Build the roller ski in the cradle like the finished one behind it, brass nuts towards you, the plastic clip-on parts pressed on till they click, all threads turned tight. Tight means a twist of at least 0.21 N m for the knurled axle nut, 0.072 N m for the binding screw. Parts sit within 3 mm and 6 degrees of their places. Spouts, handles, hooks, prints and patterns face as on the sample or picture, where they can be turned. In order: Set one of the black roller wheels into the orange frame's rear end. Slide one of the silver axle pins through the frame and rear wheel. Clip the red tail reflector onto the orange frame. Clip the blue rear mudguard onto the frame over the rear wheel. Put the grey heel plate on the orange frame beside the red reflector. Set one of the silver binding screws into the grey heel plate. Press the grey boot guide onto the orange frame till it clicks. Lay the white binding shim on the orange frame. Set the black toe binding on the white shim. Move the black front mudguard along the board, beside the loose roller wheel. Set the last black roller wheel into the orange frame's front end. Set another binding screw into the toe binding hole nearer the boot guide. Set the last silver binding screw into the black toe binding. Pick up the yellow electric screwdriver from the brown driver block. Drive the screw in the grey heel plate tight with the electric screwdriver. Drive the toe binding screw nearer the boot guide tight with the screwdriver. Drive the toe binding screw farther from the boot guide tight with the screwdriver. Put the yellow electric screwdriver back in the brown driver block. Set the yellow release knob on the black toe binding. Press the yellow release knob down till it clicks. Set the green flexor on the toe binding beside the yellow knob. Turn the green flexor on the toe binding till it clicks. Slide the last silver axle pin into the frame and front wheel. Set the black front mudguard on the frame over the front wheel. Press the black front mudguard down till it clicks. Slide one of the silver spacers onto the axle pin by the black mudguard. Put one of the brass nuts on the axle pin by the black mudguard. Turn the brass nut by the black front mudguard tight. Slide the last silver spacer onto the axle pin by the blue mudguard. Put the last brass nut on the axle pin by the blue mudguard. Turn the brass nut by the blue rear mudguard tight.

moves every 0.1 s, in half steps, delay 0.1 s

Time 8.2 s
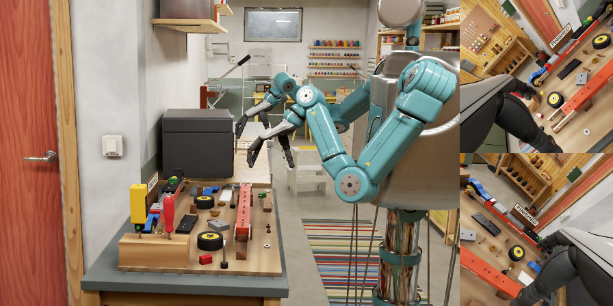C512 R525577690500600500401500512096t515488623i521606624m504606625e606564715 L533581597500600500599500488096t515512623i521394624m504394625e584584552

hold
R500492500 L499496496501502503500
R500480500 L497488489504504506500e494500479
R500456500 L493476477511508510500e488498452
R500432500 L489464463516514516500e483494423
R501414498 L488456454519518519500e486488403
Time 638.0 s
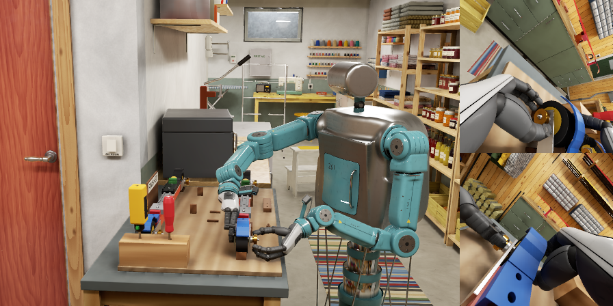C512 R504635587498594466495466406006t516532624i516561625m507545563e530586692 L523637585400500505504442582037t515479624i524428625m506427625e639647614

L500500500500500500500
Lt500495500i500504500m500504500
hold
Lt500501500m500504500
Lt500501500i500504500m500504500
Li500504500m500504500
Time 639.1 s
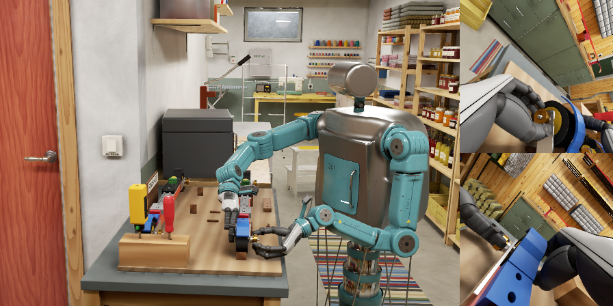C512 R504635587498594466495466406006t516532624i516561625m507545563e530586692 L523637585400500505504442581027t515479624i524437625m506438625e638647614

Li500504500m500504500
Li500504500m500505500
Rt504534484i506469485 Li500504500m500499500
Lt501492499i499502499m500502499
Lt502479495i498507497m499508496
Lt502473493i498510496m499512495
hold
Li498512496m500513494
hold
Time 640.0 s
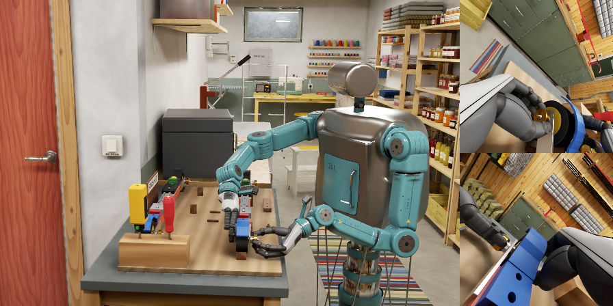C512 R504635587498594466495466406006t515532624i516561625m507545563e530586692 L523637585400500505504442581019t515476624i524442625m506441625e638647614

hold
Li498511496
hold
L502500501496500501500e504498493
L502500501487500500500
L501500498477500501500
L501498498468500502500
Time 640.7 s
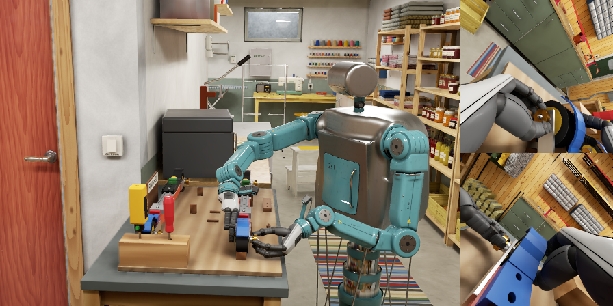C512 R504635587498594466495466406006t515532624i516561625m507545563e530586692 L523637585400500505504447584019t516476625i525443625m507441625e639647613

L500498500463500503500i497510496m498512495
L500498500461500502500
L502498501460500501500t500475492m499511495
L500500500460500501500t500472491i498512495m500513494e507502511
L501500498461500504500t500469489i497514494m500514493
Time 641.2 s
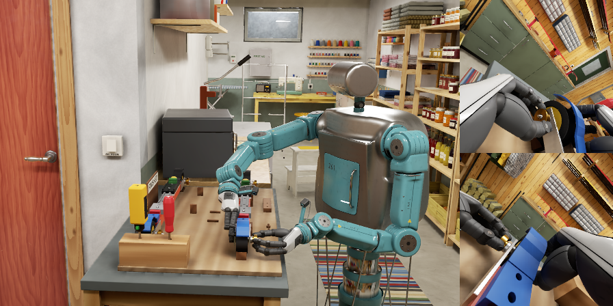C512 R504635587498594466495466406006t515532624i516561625m507545563e530586692 L523637585400501505505478597019t517476624i524442625m506442625e641647616

L501498498461500504500t500466487i497516493m499515492
L501498498461500502500t499466487
L502500501464500501500e499502521
L502500501472500501500e501500504
L501500498481500500500
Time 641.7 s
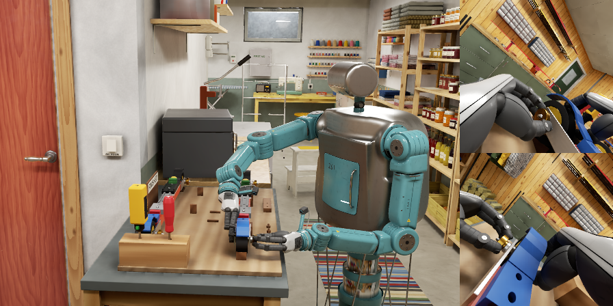C512 R504635587498594466495466406006t515532624i516561625m507545563e530586692 L523636585400500506506511599019t518475624i524442625m506442625e641648621

L501500498
Lt496467487
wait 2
Rt506542477i508462479 Lt497483495i498508497m500508496
Rt506544475i508461477 Lt501500500i500501500m500501500
R503498499t507545474i509459476 Lt500501500i500499500m500499500
Lt500501500i500498500m500498500
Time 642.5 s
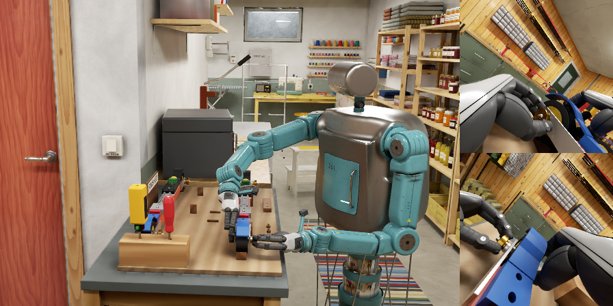C512 R504635587498594466495466406006t515532624i516561625m507545563e530586692 L523636585400501506506517598020t519476624i524441625m506442625e641648621

L500498500499500502500t499501500i500498500m500497500
Lt499502500i500497500m500497500
Lt497506500i500489500m500489500
Lt496505500i500489500m500489500
L502500501t497502500
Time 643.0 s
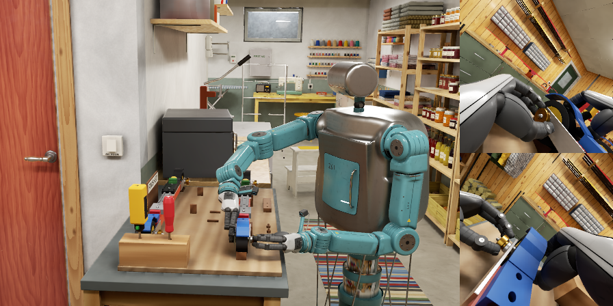C512 R504635587498594466495466406006t515533624i515562625m507545563e530586692 L523636585400500506505517598028t519480625i524436626m506437625e641648621

Lt498498500
Lt499496500
hold
L500500500503500499500
L500500500507500498500
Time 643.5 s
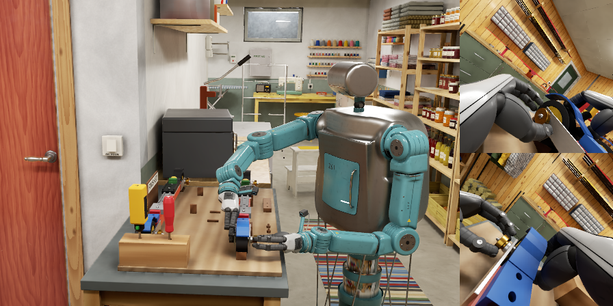C512 R504635587498594466495466406006t515533624i515562625m507545563e530586692 L523636585400500506505517598037t516480625i524428626m506428625e641648621

L500500500517500499500
L501500498527500500500
L502500501534500499500
L502500501539500498500
L499500502540500499500
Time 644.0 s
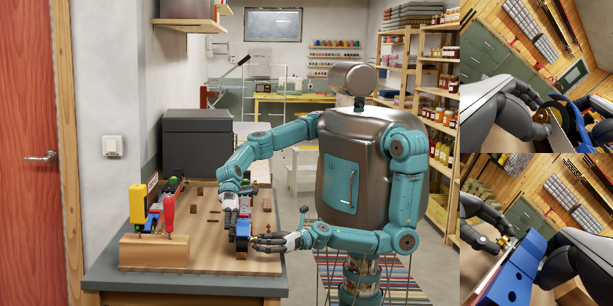C512 R504635587498594466495466406006t515533624i515562625m507545563e530586692 L523637584400500505505499600037t515479625i524428626m506428625e641648620

L499502502539500498500
L500502500539500496500e495498475
L502500501541500497500
L500500500539500498500
L500502500537500497500
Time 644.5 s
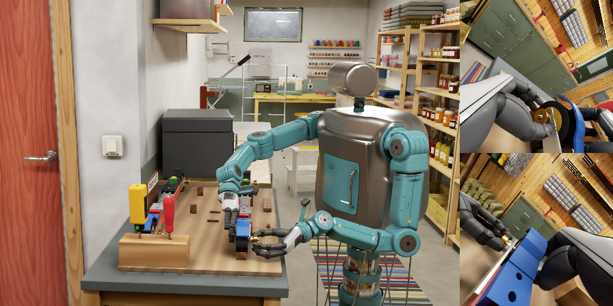C512 R504635587499594466495466406006t515533624i515562625m507545563e530586692 L523637585400500505505463593037t515479625i524428626m506428625e640647616

L500500500532500498500
L502500501523500499500e496498488
L500500500513500500500
hold
hold
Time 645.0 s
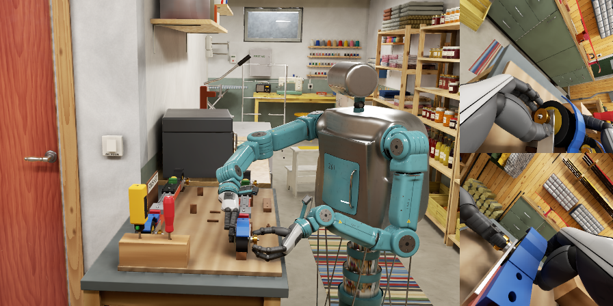C512 R504635587498594466495466406006t515533624i515562625m507545563e530586692 L523637585400500505504442581037t515479625i524428626m506428625e639647613

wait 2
Lt500496500i499504500m500503500
Lt500494500i499506500m500505500
Lt500499500m500505500
Li500506500m500505500
Li500506500m500505500
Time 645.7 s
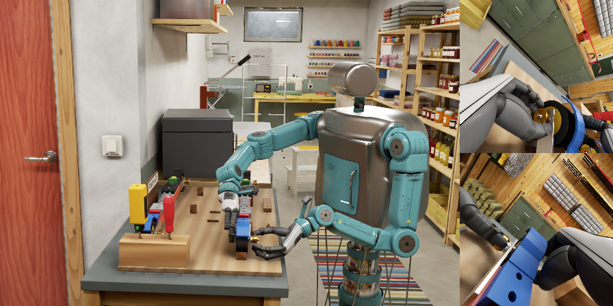C512 R504635587498594466495466406006t515533624i515562625m507545563e530586692 L523637585400500505504441581030t515478625i523433626m506433625e638647613

Li500506500m500505500
Li500506500m500505500
Li500506500m500505500
Li500506500m500505500
Li500501500m500505500
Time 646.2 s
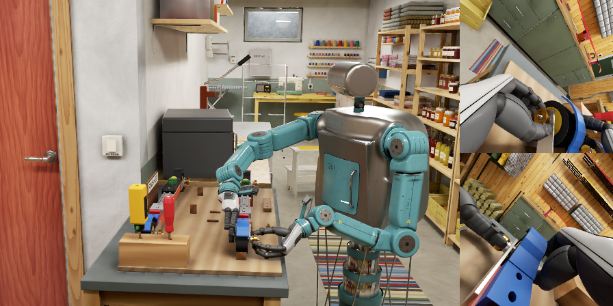C512 R504635587498594466495466406006t515533624i515562625m507545563e530586692 L523637585400500505504441581024t515479625i524441626m506440626e639647613

Lt500496499i500503499m500501499
Lt501481496i498509497m500506497
Lt502468490i497516493m499512493
hold
Li497517494m499513494
L502500501t503471491
hold
Li496517493
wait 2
L502498501494500500500t504465487i495519491m500515492
L502498501487500500500t504461485i494520491m499517491
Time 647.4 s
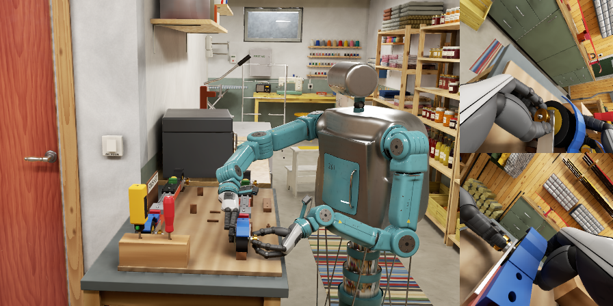C512 R504635587499594466495466406006t515533624i515562625m507545563e530586692 L523637585400500505504441581019t515477625i525443626m506442625e638647613

L501498498476500503500t504460484i493521490
L501498498467500504500t505460484
L502500501461502502500t505463486i497521491m505513493
L503496499460500501500t504465487m504510495
L501496498460500501500t503465486i492523489e507500511
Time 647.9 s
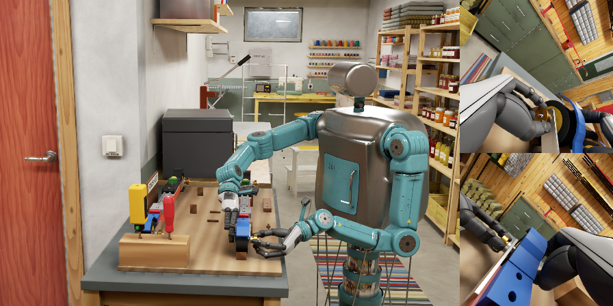C512 R504635587499594466495466406006t515533624i515562625m507545563e530586692 L523637585400500506505461592016t516475624i527442626m502448623e640647616

R502500501 L501492496459500503500t504462484i491525488m501510494
L501492496459500503500
L501494498459500503500e501502523
L503494499461500504500t502461484m500510495
R503500499 L502494501463500503500e497502522
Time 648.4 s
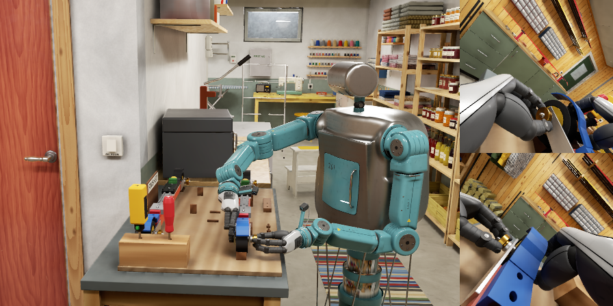C512 R504635587499594466495466406005t515533624i515562625m507545563e530586692 L523637585400501505505497600017t519476625i523441627m506447623e641648620

L502496501470500503500t498461484m499508496
L501496503480500502500e502500492
L501496503489500501500t494461483m499506496
hold
hold
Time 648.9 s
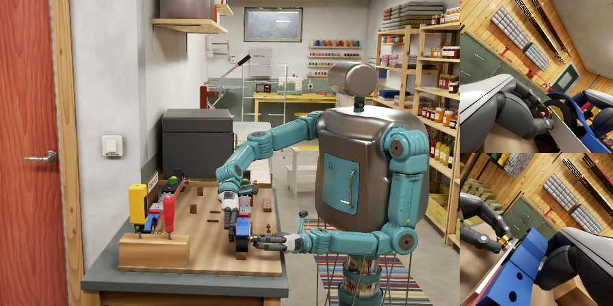C512 R504635587499594466495466406006t515533624i515562625m507545563e530586692 L523637584400500505505518598016t522475624i522440627m505448623e641648622

Rt504535483i506467484 L502496501t495471489i498522491m500505497
Rt501513496i502488496 Lt498490498i500508498m500502499
Rt500499500i500501500 Lt500501500i499500500m500500501
Rt500499500 Lt500501500i499499500m500499500
Rt500499500i500502500 Lt500501500i499498500m500498500
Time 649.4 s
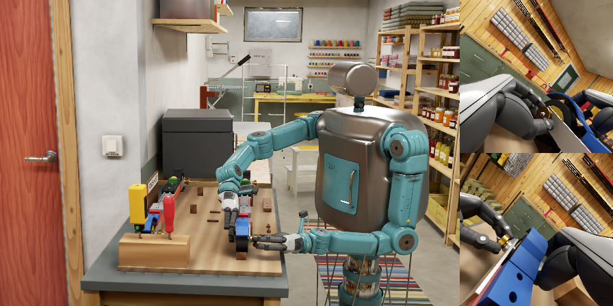C512 R504635587499594466495466406007t515531624i516563625m507545563e530586692 L523637584400500505505519598018t522476625i523438627m505447623e641648622

Rt501499500i500502500 Lt500501499i499498499m500497499
Rt501494500i500506500m500499502 Lt499504499i499494499m500492500
Rt501489500i500510500m500499505 Lt495508500i500488499m501482501
Rt502488499i500507500m500498507 Lt494505500i501491499m501480501
Rt502490499i500503500m499499507 Lt495501500m501486501
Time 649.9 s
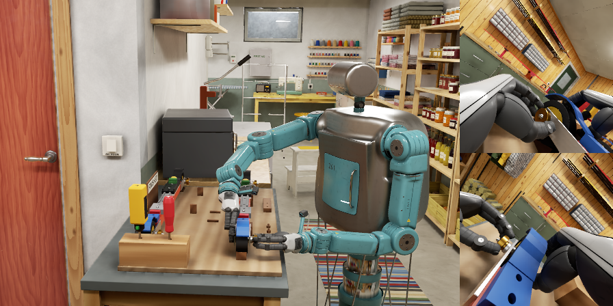C512 R504635587499594466495466406016t514526624i515569625m507544565e531586691 L523636585400500505505519598031t521481624i522432626m505438624e641648622

Rt502494500m499500506 Lt497496500i501500499m501496501
R498492499 L509502499m500502501
R494482500t502499501 L520500498i501501500e521500486
R489464501t502501501m500500501e494472500 L535494497t499498500m500502500e541498471
R486448504502502501500t501503500m500500501 L546486494497502497500e552494469
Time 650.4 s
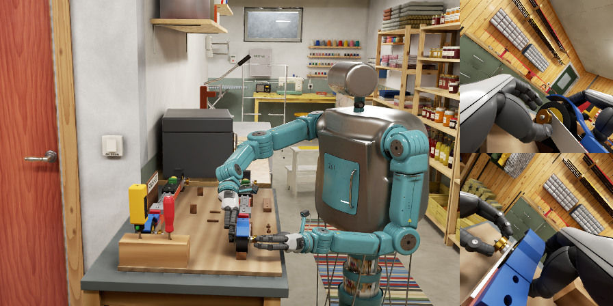C512 R504633587499594466495466406027t515516624i515573625m506544573e530585691 L525636584400500505505519598038t516480624i523428625m506427625e643648621

R492438512505500497500t499504500 L547464490491506489500
R503436522510496495500t499504500 L544440487485510482500
R513442538516494489500 L538424487482514479500
R523452552522492484500 L534416486480516477500
R527458559525494483500 L532416487480518477500e531416348
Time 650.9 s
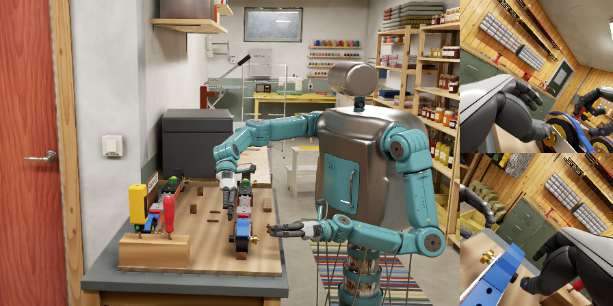C512 R503618592503596473496473404022t515520624i515573625m506543574e527573695 L536625582401512511514527595036t515479624i524428625m506428625e657643602

R528460562522496484500 L531420489480516477500e525402361
R529464560513504492500 L529426488480514477500
R529466560501514503500 L525432489482512479500
R529468558492522510500e487416586 L520448492488510486500
R529470554487526513500e506398571 L515466494492506491500
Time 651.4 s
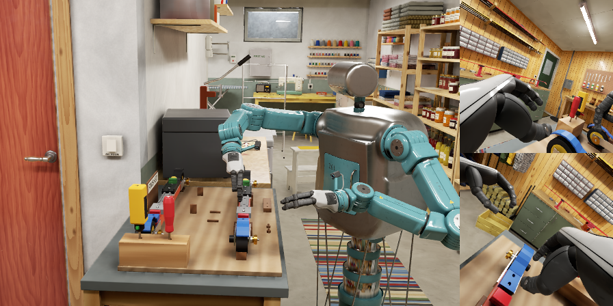C512 R511608608510598485492486401022t515521624i515573625m506543574e521560709 L544606579408535520533539586036t515479624i524428625m506428625e663618569

R529474547486524512500e522396554 L508484496
R527480545488522511500e526418544 L501496498499502497500
R524482537491518508500
R518488527492512504500 L500498500500500500500
R510492516495508503500e498498520 L500500500
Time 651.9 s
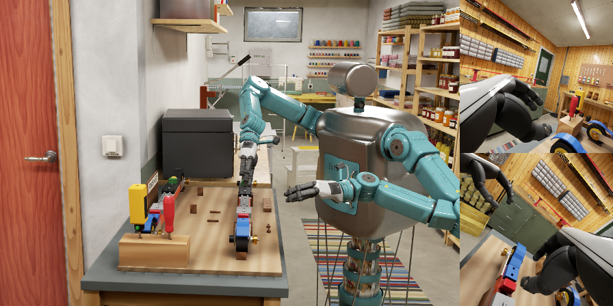C512 R517602620495596474474474407022t515521624i515573625m506543574e525538724 L546601578411540522538540583036t515479624i524428625m506428625e664610563

hold
hold
hold
hold
hold
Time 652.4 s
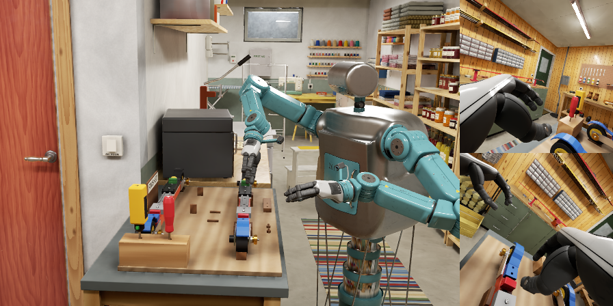C512 R518601622493596472471471409022t515521624i515573625m506543574e524538727 L546601578411540521538540583036t515479624i524428625m506428625e665610564

hold
hold
hold
hold
hold
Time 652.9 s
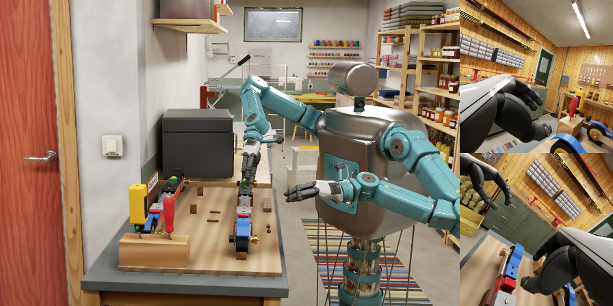C512 R518601622493596472471471409022t515521624i515573625m506543574e525538727 L546601578411540521538540583036t515479624i524428625m506428625e665610564

hold
hold
hold
hold
hold
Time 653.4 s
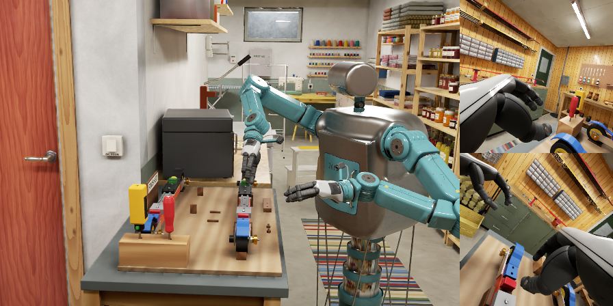C512 R518601622493596472471471409022t515521624i515573625m506543574e525538727 L546601578411540521538540583036t515479624i524428625m506428625e665610564

done
